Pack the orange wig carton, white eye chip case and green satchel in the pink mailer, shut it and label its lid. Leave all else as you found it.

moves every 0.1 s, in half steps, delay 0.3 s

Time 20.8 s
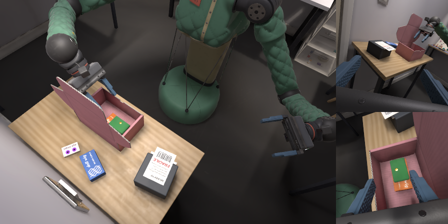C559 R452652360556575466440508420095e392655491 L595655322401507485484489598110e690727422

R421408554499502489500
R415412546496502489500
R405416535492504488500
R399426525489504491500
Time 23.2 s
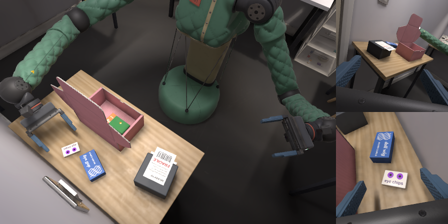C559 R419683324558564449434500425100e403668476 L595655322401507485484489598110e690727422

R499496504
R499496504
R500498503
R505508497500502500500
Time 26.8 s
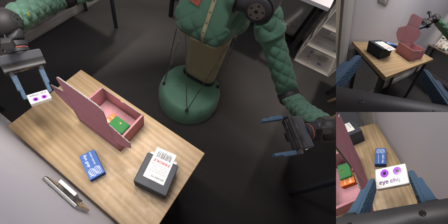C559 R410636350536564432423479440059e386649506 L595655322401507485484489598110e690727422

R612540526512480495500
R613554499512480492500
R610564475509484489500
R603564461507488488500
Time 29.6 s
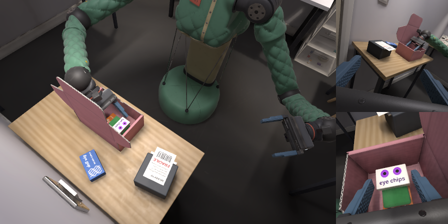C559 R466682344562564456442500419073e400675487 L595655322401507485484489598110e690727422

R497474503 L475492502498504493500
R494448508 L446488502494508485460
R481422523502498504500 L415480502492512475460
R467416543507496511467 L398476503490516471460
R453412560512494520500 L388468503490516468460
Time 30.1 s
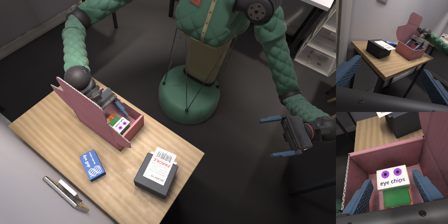C559 R465676345562565456442500419073e399672487 L588654321402513488487492599102e691724417

R449424570517492527500 L389466501490516468470
R450438563518494525500 L406468500492514472500e483408389
R452442554516494524500 L419470500492512478500e479412404
R453446544516494521500 L423472501493510481500e490398413
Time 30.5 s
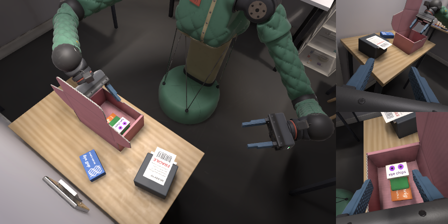C559 R456660356553577464446499416042e393658491 L566648321406534498498501600040e694704395

R452446535516496521500 L429472501494508482500e483404421
R451452527516498518500 L435474500494508482500e454442427
R448450522516498518500 L433474502494510482500
R443454515516498518500 L431472502494510482500
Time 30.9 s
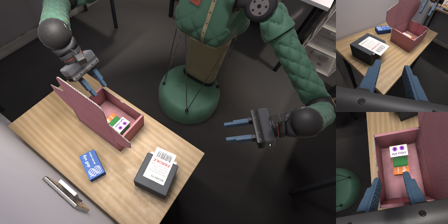C559 R447650364542587475448501415040e389645492 L551644321412547503505504600040e692685377

R440452507516500518500 L429472501494510482500
R439452498516502518500 L429472501494510482500
R435458487517502520500 L425472500494510479500
R429464469518506523500 L413468501491512477500
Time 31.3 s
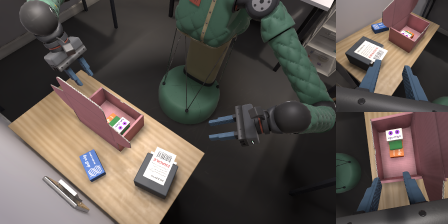C559 R436642366532593484448503414040e389634490 L538640320418557506513507599040e677678363

R430480462513508524500e524420452 L405466501491514474500
R447502463506508524500e520438467 L399468499490514471500
R465512473499508520500 L392468498490516468500
R486516486498504512500 L388472500489518467500
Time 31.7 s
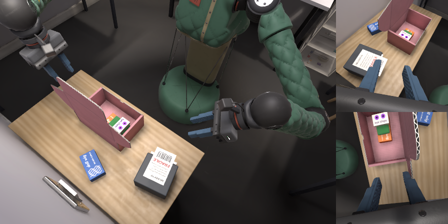C559 R423635360518598495445506417040e393621482 L522635319429569510522509597040e655671350

R495502496498502506500 L386476499488520464500
L391486500487520460500
L389496501486522457500
L397516502485522456500e371398491
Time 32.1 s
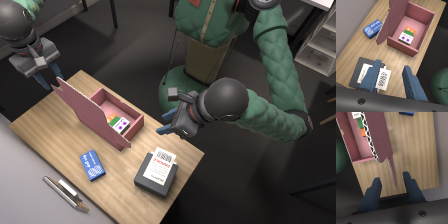C559 R418638356509599495442501419040e394616480 L499630318448585512536509593040e624658340

L408534501485524456500e393386497
L439538498487518463500e428404502
R503498503 L466534500491512474500e446440505
L487518500495506488500e471472504
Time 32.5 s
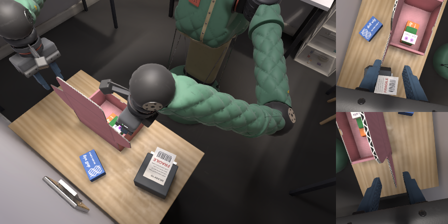C559 R418638357508599494442500419040e394616481 L476634318483598509555502584040e598637337

hold
hold
hold
hold
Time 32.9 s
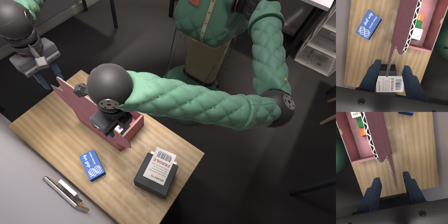C559 R418637357508599494442500419040e394615481 L473637318492600506558500581040e593628338

hold
L500496503
R504498501
hold
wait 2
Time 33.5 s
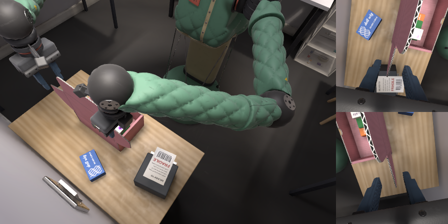C559 R418638357508599494442500419040e394616481 L473637318492599506558500581040e593628338

R503520500 L500522503e503492500
R505542497 L500544503e513482497
R505552497e506524484 L502552501e514484499
R507540498500498500460e505530488 L499544502499502502460e504498501
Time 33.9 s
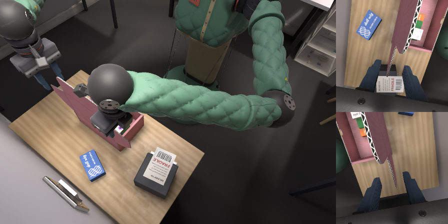C559 R418639356508599494442500419040e394616481 L472639318492599506558500581040e594627338

R504524501 L500526503
hold
hold
hold
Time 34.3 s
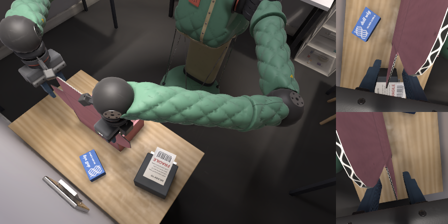C559 R419648356509599494442500418040e393621481 L472648318491599506559501581028e598625337

hold
R502496501500504500500 L500496503500498500500
R505496504500514500500 L503496505500486500500
R506496508500528500500 L505496509500472500500
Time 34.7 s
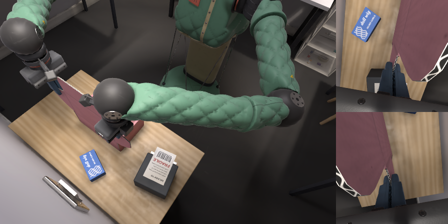C559 R419649356508599494442500418002e393621481 L472649318491599506559501581002e598625337

R511496512500542500500 L507496514500458500500
R513496513500552500500 L506496518500448500500
R517496511500556500500 L506498518500442500500
R516496508500558500500 L503498518500442500500
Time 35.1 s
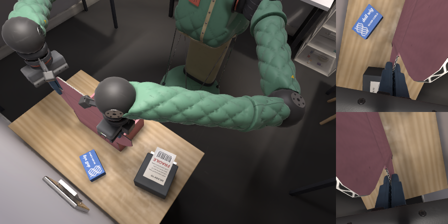C559 R420649357507599492425500433002e392621482 L473648319490599504539500592002e600625337

R518496507500558500500 L501498517500442500500
R518496507500558500500 L500498518500442500500
R519496505498558499500 L499498520500442500500
R519496503498558499500 L497496519500442500500
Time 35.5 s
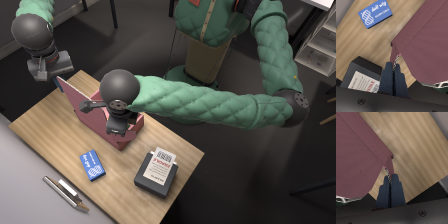C559 R423649359503599490405500468002e392621484 L474649323489599500499500600002e601626337

R518496500500558500500 L496496517500442500500
R520496498501558498500 L494498516500442500500
R520498498501558498500 L493498518500442500500
R518498497500556500500 L492498516500444500500
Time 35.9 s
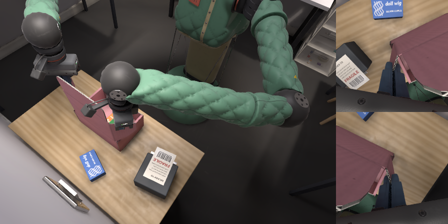C559 R426648359498599490400499509002e392620484 L473648326490599495459500591002e601625337

R517498496500554500500 L490498515500446500500
R517498496497552500500 L490498515499450502500
R519502505486538507500e500502500 L499504520489464509500
R521508518476522513500 L509508526479478516500
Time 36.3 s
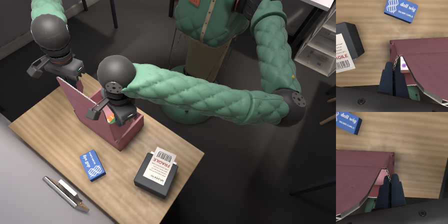C559 R430649358495599491412500547002e393620481 L471649329493599492427500568002e598625337

R525510526469508521500 L518512531471490522500
R522514529468502523500 L520516530468498523500
R522518526465500523500 L519520527467500524500
R519522524465500523500 L517524527467500524500
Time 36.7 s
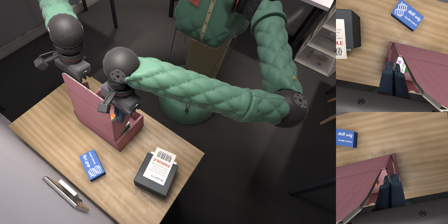C559 R433650361484596478420500560002e391620486 L473650333485596478418500557002e604626336

R518526523467500524500 L518526525467500524500e541524501
R518526523468498523500 L516528524468500523500
R518528523467498524500 L516528521465500523500
R515530520467500524500 L513530522465500523500
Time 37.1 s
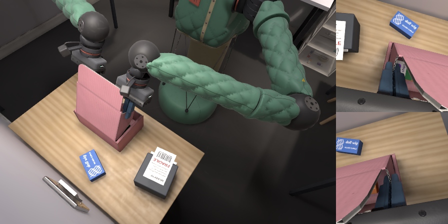C559 R437656366466582454420501560002e387623495 L477655338467582453418499557002e615630336

R511532517467500524500 L511532517465502523500
R511534515468500523500e496544517 L510534516468502523500
R510530513472500521500e497540513 L508530512472500521500
R509524511475500518500e499534507 L508524512475500518500
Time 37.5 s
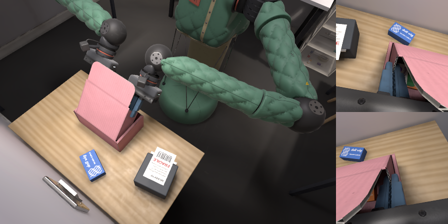C559 R439661369455564438419501559002e385630501 L479661342456564437418499557002e622637337

R506516508 L504516508484500510500
R503500503 L500500503496500502500
R498484496512500492500 L497484497512500492500
R495472491525498482500 L494472492525500482500e478464495
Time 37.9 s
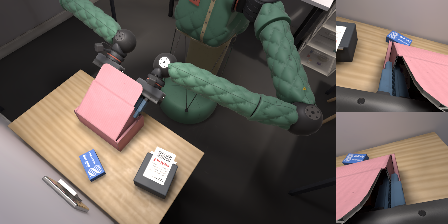C559 R441666372448547428419502559002e385636504 L480666344449547428418499557002e626644338

R492464488532500477500 L491464489532500477500
R493466489531500479514 L491466489529500478514
R497478495519500487500 L495478493519500487500
hold
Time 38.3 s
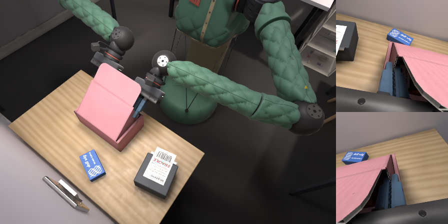C559 R440662370454562436419501559002e385631502 L479662342455562436418499557002e623638337

hold
R502496501
hold
hold
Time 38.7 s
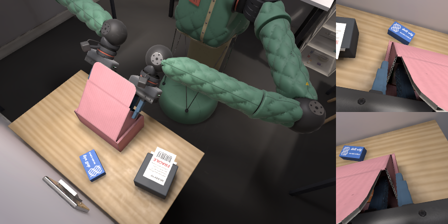C559 R439660369458570442419501559016e385628500 L479660341458569441418499557016e621635337

hold
R510480516 L510480516
R517462533 L523462532502500501500
R506444552501498496500 L538446548512504507500
R484436565504494493540e484474562 L549444554524508515532e559496505
R458432569503492490540e477470596 L556450539538512524500e595508512
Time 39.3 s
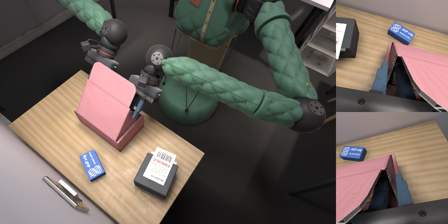C559 R441657372458569442419501559016e385627501 L480657344458569441418499557016e622634337

R439432569504488485540 L556458518548516527500
R433426564507486482540 L552470491555520528500
R432416556508482481534 L543474471556522526500
R441408542508478478500 L533480455558522525500
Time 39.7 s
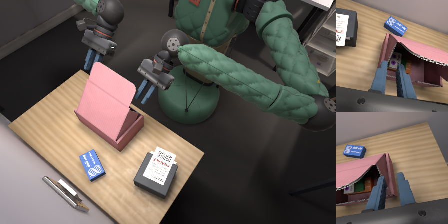C559 R434644385466573441416505555054e381621519 L491647352444574462424474560048e639634339

R447402529511472475500 L524482450558522525500
R462398502512466471500e502480501 L511484449558520525500
R481400473511460465500e503482459 L502486454558518525500
R506422440512456461500e508490410 L492486462559518526500
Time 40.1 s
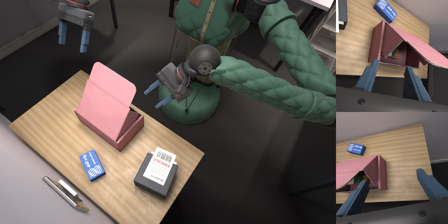C559 R421626394487581442411516542088e379617536 L498643344429570501441439553048e658641344

R528456417515454460500 L482486475558516525500
R543492403514458462500 L475484487558514525500
R551516399511462465500 L469480500559512526500
R555540403509468468500 L464478514558510528500
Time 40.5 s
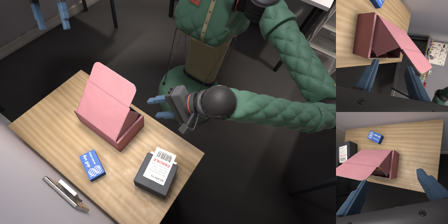C559 R421611384526584452409537517088e381614523 L496640336420549535459413528048e657651346

R555550410506472471500 L462478523552510528500
R551560417505476475500 L465480526542508525500
R550568419504478477500 L474484522530504517500
R547572425504480480500 L486490514516502508500
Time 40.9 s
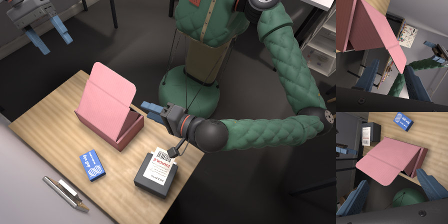C559 R430616365552578466417555500088e386622498 L490637336418520553475403497048e648667347

R548578428504482480500 L495494509
R545578431504484480500
R544586432504484480500
R540584437501484483500
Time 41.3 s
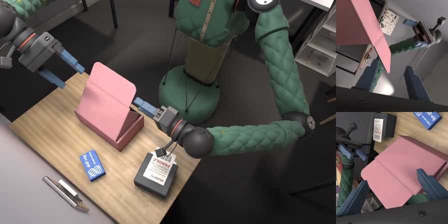C559 R441632347570568480429570489088e394632479 L486635339418500558485403479048e644674348

R538582443500486484500
R530564455500490487500
R521546468501494490500
R512520486
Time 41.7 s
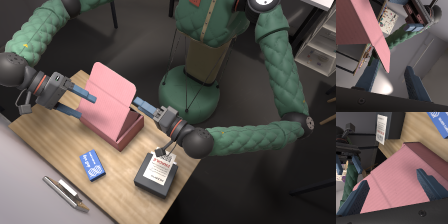C559 R449650333580559490441579483088e405644463 L486635339419500558485403479048e643674348

hold
R500496503500500500500
hold
hold
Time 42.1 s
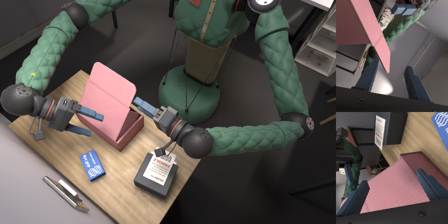C559 R452657328583555493445581482088e410648458 L486635339419500558485403479048e643674348

hold
hold
R499496504 L498496506
R498496506
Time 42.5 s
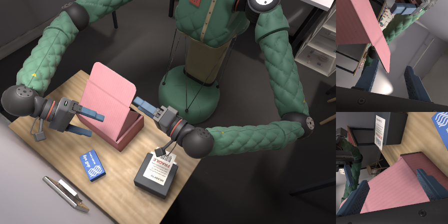C559 R453657328583555493445581482088e410648457 L486635339419500558485403479048e643674348

hold
hold
hold
R507504514495500503500 L495504519491500508500
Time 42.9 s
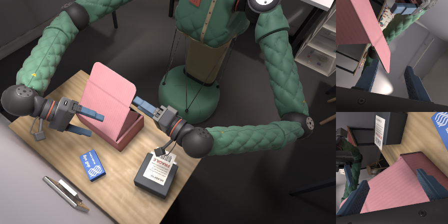C559 R452657328583555493445581482088e410648458 L486635339419500558485403479048e643674348

R516510524488500508500 L490512536484500513500
R521516534487500510500e483514527 L480516549481500513500
R520514532488498508500 L470510548485500511500
R515514526 L467506540491500508500
R511512517497500500500 L470504530495500503490
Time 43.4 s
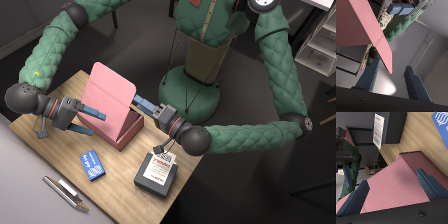C559 R455659332581558490441578477088e406649463 L484638345419500558491401488048e642678349

R507506511 L482502519489500507500
L494500510480500515500
R502496504499500502500 L502502507468500523500
L504504508463500526500
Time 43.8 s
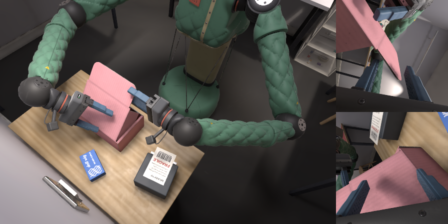C559 R458662335580559488440576474088e404651467 L478639351419500558496400494038e638680349

L504504508460500529500
R497496503497500500500 L505508509460500529492
L504510511461500528500
R500498503 L505516512458500528484
